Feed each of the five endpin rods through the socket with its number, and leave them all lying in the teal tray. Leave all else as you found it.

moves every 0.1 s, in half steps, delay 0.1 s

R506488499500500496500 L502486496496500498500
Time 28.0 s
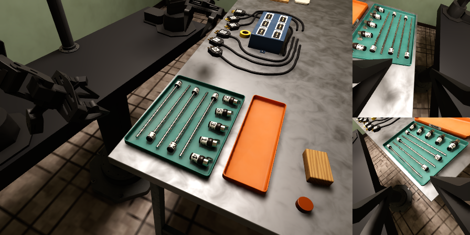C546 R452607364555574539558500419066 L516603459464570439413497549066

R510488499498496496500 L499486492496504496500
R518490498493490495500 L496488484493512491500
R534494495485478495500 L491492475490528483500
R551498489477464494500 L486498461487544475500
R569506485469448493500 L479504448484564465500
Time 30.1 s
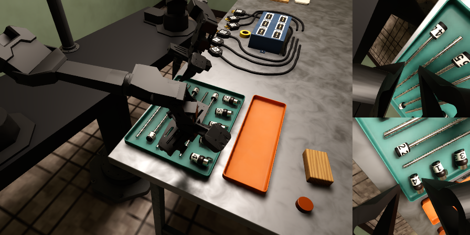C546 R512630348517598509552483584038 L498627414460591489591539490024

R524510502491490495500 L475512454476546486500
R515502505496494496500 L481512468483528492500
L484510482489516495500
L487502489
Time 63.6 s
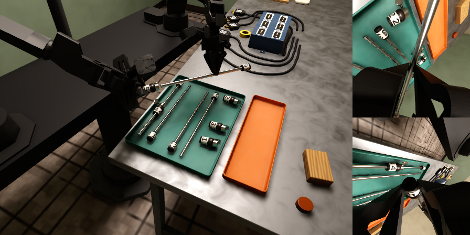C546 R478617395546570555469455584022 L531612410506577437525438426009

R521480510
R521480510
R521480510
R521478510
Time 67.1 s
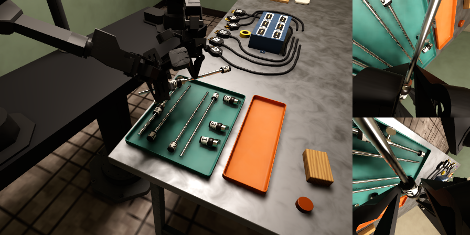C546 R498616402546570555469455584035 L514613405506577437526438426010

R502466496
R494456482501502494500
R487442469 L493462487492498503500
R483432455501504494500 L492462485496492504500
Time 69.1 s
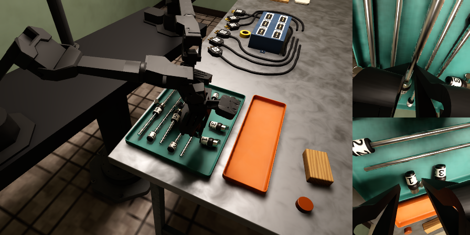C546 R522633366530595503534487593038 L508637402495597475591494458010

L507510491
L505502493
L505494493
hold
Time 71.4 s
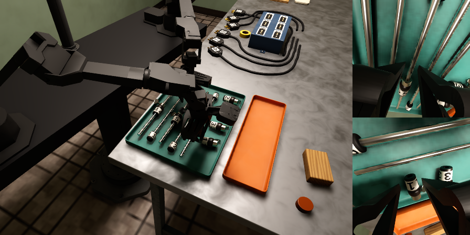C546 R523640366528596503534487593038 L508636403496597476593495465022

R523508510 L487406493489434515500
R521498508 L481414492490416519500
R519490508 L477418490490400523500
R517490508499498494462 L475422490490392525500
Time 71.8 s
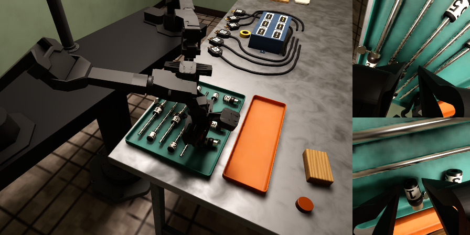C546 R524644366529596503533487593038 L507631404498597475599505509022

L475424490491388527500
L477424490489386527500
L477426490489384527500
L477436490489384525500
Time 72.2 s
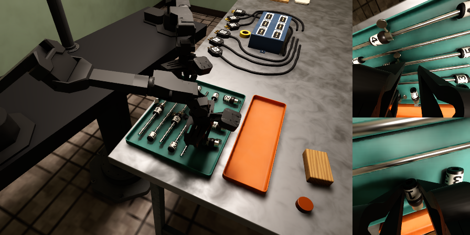C546 R525644366530595503533487594022 L504629404500597476571517568022

L477454490490384525500
L475464490490384525500
L475466489490384525500
L477468490490384523500
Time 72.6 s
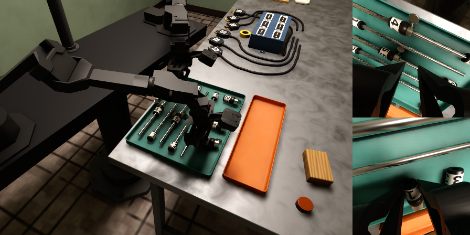C546 R525644366530595503533487594022 L502628405503597477509523597022

L477472490490384523500
L479478492490384523500
L479480492490386521500
L479484490490394519500
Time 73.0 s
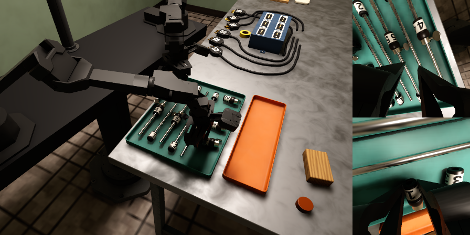C546 R525644366530595503533487594022 L500628405506597478451522584022

L481486490490408517500
L485496489491430513500
L489506491493450509500
L497514490494470505500
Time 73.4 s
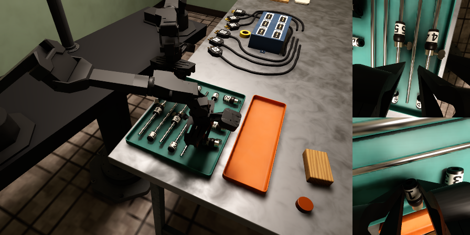C546 R525644366530595503533487594022 L498630405509598480413517546022

L503510490494482503500
L505502491
hold
L506490495
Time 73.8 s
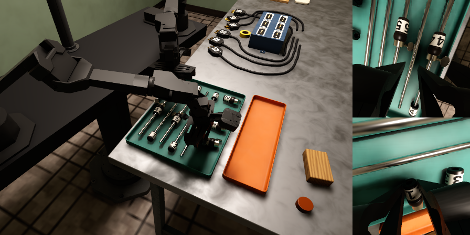C546 R525644366530595503533487594022 L498634404509597480410517539022

hold
hold
R513454509501500492500 L506492495
R517422506501502488500 L506500497498498500500
R518396500503504486500 L506512497
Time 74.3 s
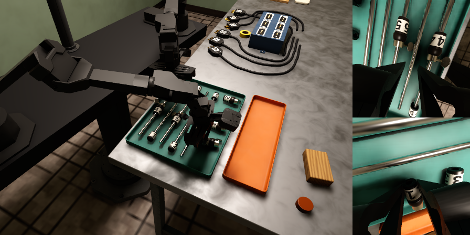C546 R525644366529596503533487593022 L498634404509597480410517539022

R517374492505508485500 L506522495
R517364492511516485500 L507528491
R515368492520526484500 L509530489
R512390495533542487500 L509524489
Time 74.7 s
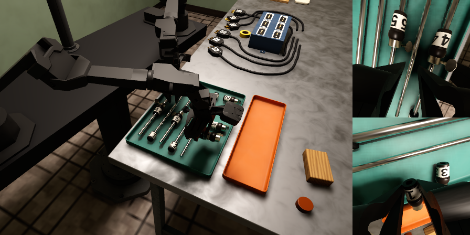C546 R525635367530595505539483590022 L498640403509598480410516540022

R510410497545558489500 L509516491
R510420501557572492500 L509504491
R511424505568582495500 L509496493498498500478
R513424507572588501500
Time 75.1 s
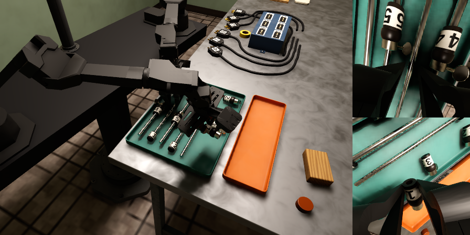C546 R525630367533592519568462563022 L498644403509598480410516540018

R513420507577588504500
R511418509577588510500 L509488493496498498500
R511416509580586512500
R513416509580586518500
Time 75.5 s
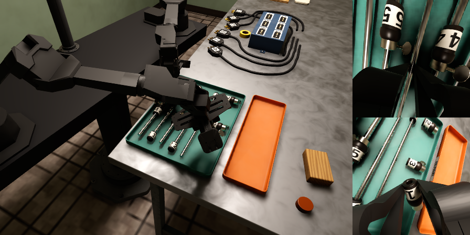C546 R526627369538584538590457504022 L498644403509598481410516540009

R513416509580584520500
R513416509583582524500
R513416509583578528500
R513416509586576531500
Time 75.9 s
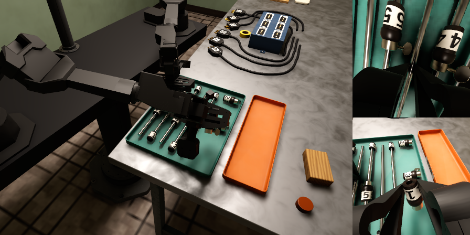C546 R527622372545572553585485449022 L498644403509598481410516540009

R513416507586574535500
R511416507586572537500
R511416507586570539500
R511416507589568541500
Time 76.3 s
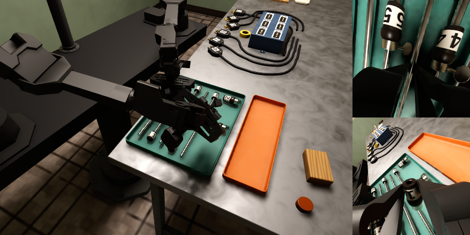C546 R528619373551559563559529425022 L498644403509598480410516540009

R511416505591564543500
R510418503591562545500
R510418503591556545500
R507420509583548542500
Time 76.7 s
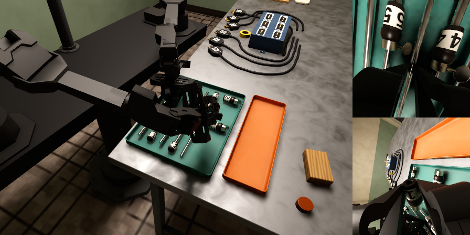C546 R529615376560542569510581442022 L498644403509598480410516540009

R504422518572540535500
R498428522555530525500
R495434529540520514500
R490438535524510504500
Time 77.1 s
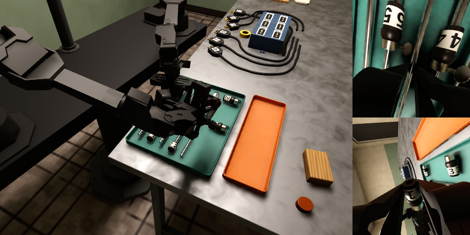C546 R529612377565532568482594472022 L498644403509598480410516540009

R487442533
R487444527
R490444519
hold
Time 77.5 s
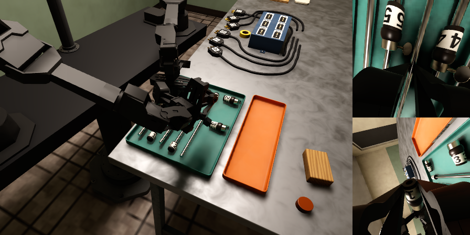C546 R527611381566531569479595478022 L498644403509598480410516540009

R497446510
hold
R501446508
L507482493
L507452489492500501500
L508416483486502499500
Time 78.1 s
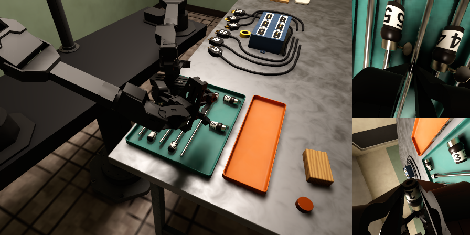C546 R526611381566530569479595478022 L498644403509598480410516540009

L508386481
L508360481484504498500
L512346479479508496500
L520354480479516492500
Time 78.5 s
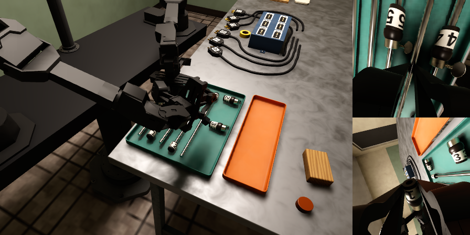C546 R526611381566530569479595478022 L498639403509598481410517541009

L530374481478528486500
L539390484478538482500
L547394485474548479500
L549398489471554475500
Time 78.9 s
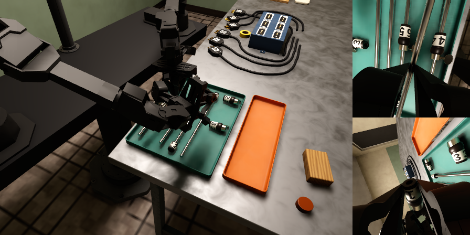C546 R526611381566530569479595478022 L501628402512596475420525555009

L545396489467558475500
L537394492464560478500
L530398497462560480500
L524402502460560482500
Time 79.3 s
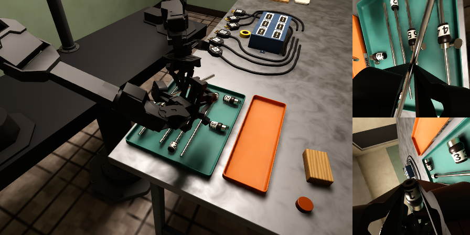C546 R526611381566530569479595478022 L507622401513591460446540574009

L519406506458560484500
L515410511456560486500
L508412515457558490500
L502418520457556494500
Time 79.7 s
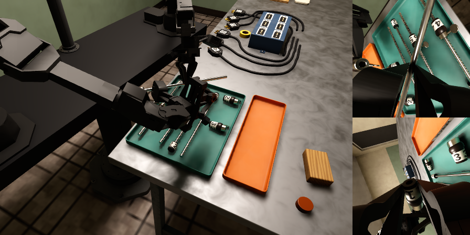C546 R526611381566530569479595478022 L508616403503582443480556580009

L496422522457556496500
L493428527460556500500
L485432532460554504500
L480438536463554508500
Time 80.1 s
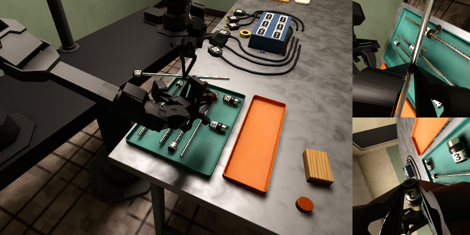C546 R526611381566530569479595478022 L507612407483572433510569572009

L468440539465554512500
L458444542467556513500
L448456545470558517500
L442470546472558521500
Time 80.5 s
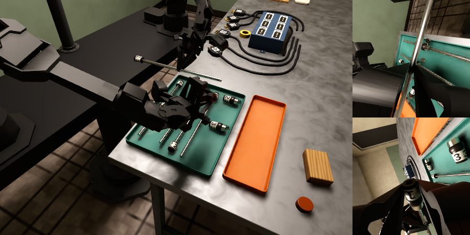C546 R526611381566530569479595478022 L501611414458562434529579555009

L442474546476554521500
L450480539480548520500
L466480522482538516500
L486472501483526512500
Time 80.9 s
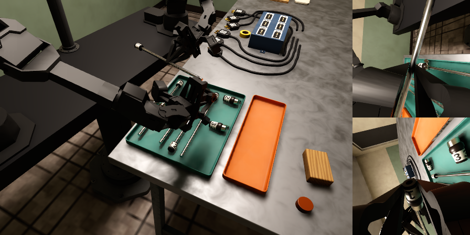C546 R526611382566530569479595478022 L493610421436551443535586537009

L508468479487514509500
L523464466
L527468465492500503500
L523470470
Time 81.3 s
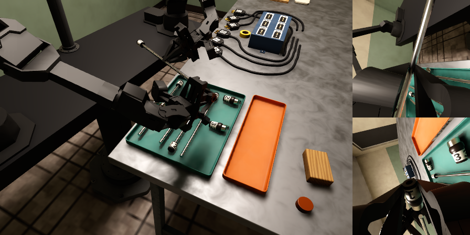C546 R526611382566530569479595478022 L491610420427545449535589529009

hold
hold
hold
hold
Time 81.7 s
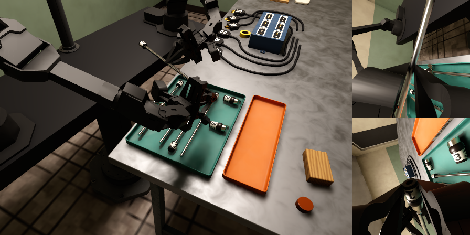C546 R526611382566530569479595478022 L493610418427545449534589530009

L509472487
L511472485
L512472481
L514472476
L514472476
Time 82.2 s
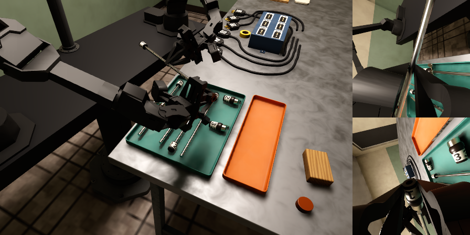C546 R526611382566530569479595478022 L493610418427545449534589530009

L516472478
L514472480
hold
L511470485
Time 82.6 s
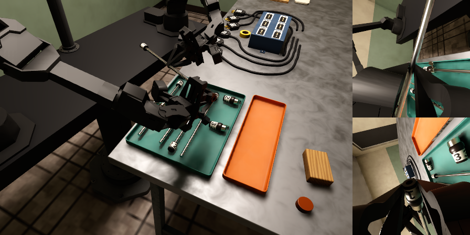C546 R526611382566530569479595478022 L494610416427545449534589530009

hold
hold
hold
L511470489
L513470487
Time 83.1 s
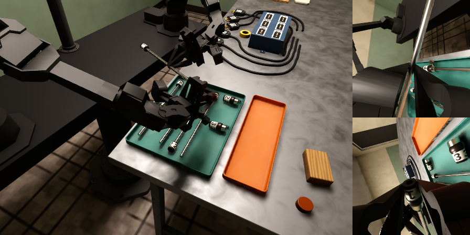C546 R526611382566530569479595478022 L494610415427545449535589530009

L516470484
L518470482
L516468482
L516468482
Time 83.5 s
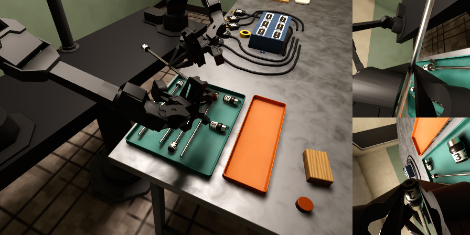C546 R526611382566530569479595478022 L495610414427545449534589530009

L514468482
L514468482
L516470482
L516468482
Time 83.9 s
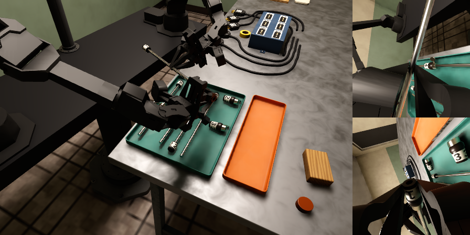C546 R526611382566530569479595478022 L496610412427545449534589530009

L514468484
L513468487
hold
hold
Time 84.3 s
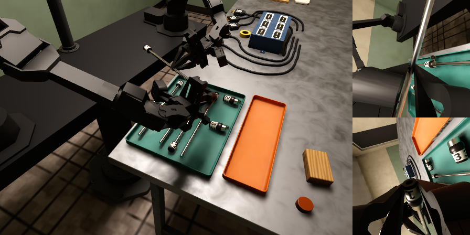C546 R526611382566530569479595478022 L497610411427545449534589530009

R501448508 L511470489
R499448510 L513468487
R495450515 L514468482
R490450519 L518468476
R487450525 L523468471492498501500
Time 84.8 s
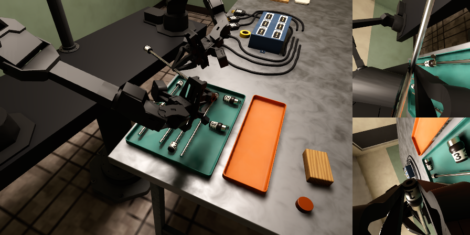C546 R526611382566530569479595478022 L498610410427545450534589530009

R485450528 L527466467
R483448532 L529464465
R483448532 L528464463
R481450532 L529464465
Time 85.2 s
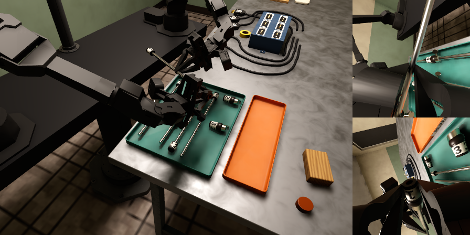C546 R523611385566530569479595478022 L501610406426545449534589530009

R481452532 L527466465
R483452530 L525466469
R485452528 L523466471
R490450521 L520464476
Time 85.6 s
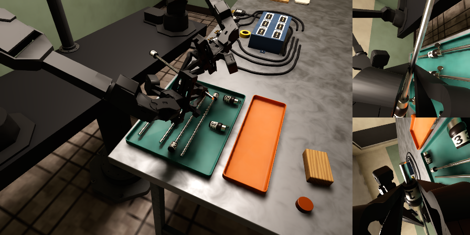C546 R520611389566530569479595478022 L504610402427545449534589530009

R492450517 L516464480
hold
R499450510
hold
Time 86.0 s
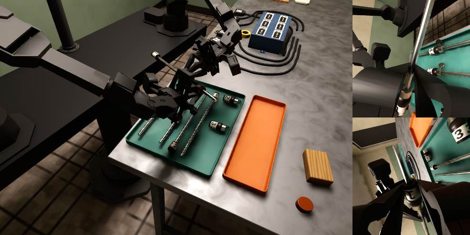C546 R519611390566530569479595478022 L505610401426545449534589530009

hold
R501452508501498490513
hold
hold
R501452508
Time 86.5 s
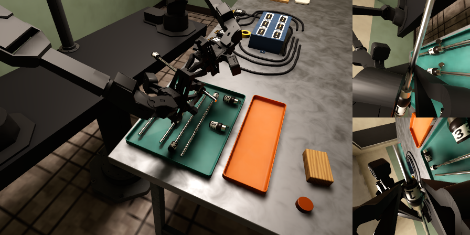C546 R519611390566530569479595478035 L505610401426545449534589530009

R498452502 L503458494492496501500
R491450491499500490500 L500450496492492499500
R481448476 L500446496494484497500
R468442459497500490500 L504444496497474492500
R465440449491496487500 L507440489499462488500
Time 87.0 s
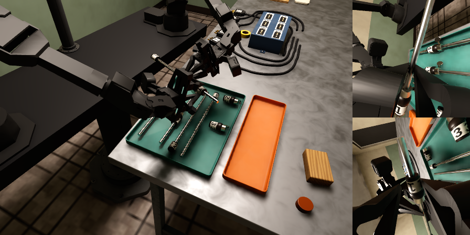C546 R517611389565530569480595477035 L507611400431547445533588534009

R467444451480492482500 L511444485503452486500
R478456462465484473503 L511450485508442483500
R493470475448476465500 L513454485511436485500
R505478485431464457500 L511454487513434485500
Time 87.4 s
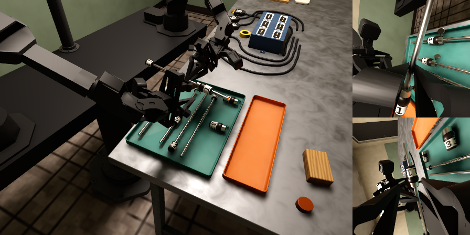C546 R512610382563536569489592462038 L510613398453558434526581552009

R511472493418454448500 L507454487511436487500
R514474495410448443500 L503458488513436489500
R514480497404442443500 L498466484513438491500
R514482499404440445500 L492472483514440495500
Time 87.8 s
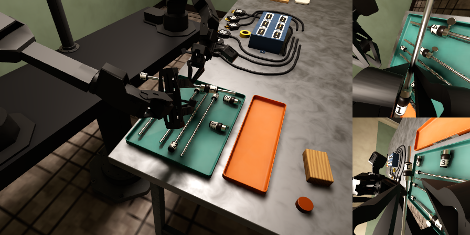C546 R513610380557551564526563427038 L511616397481570431504570571009

R514482497402438448500 L488470485514442497500
R513476493402436448500 L486470485514442499500
R513460491402434448500 L487484487518442500500
R513450491404432447500 L483494492521440504500
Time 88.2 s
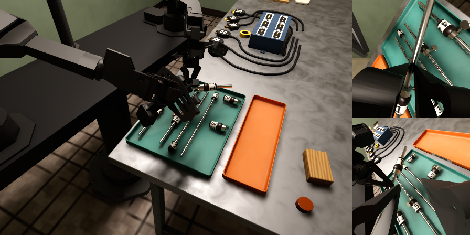C546 R514611379551568552564510424038 L510619397502580439477559577009

R515448490405432451500 L481496496521440506500
R515458492405430455500 L476498498519438510500
R517470492406428461500 L474500501520438514500
R518478494406428465500 L468502501518438518500
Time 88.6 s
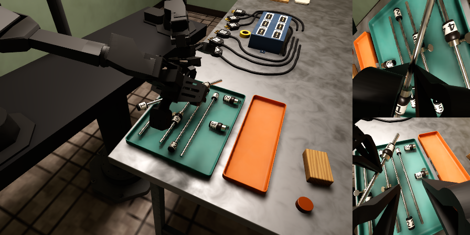C546 R515612377549579536583468455038 L507624399515588454450547573009

R518476494409428471500 L464504504516438520500
R518476494415434474500 L462506506514440521500
R516476496426440479500 L463510510512446521500
R516476496442454484500 L467512509510456517500
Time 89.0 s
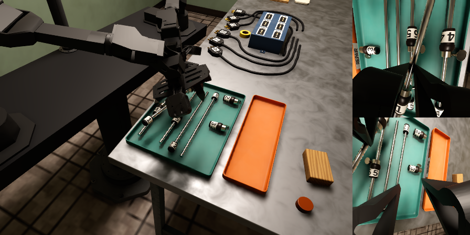C546 R516612375550586513584448516038 L502631402517595474420529553009

R514474497459466488500 L472512505505466514500
R512472499473478489500 L480510498499478510500
L485508491
R510472503 L491508487
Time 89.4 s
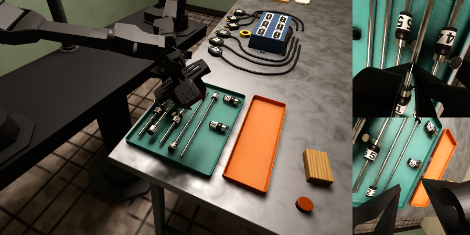C546 R517612374551586505579451537038 L499637403515597481411521541009

L493514491494498501500
R507474505499498494500 L493514493
L493506493
L493496493
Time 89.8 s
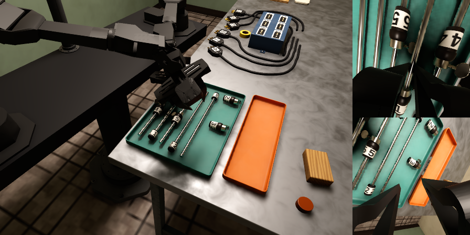C546 R517612374551586504578451538038 L499642403515597481411521540009

L493488493
hold
hold
L493484495496500500514
hold
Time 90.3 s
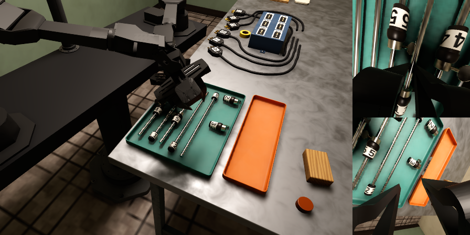C546 R517612374551586504578451538038 L499643403515597481411522540009

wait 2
L493480495
L493462495494500501500
L492442497492500501500
L488420499492504501500
L484400504492508501500
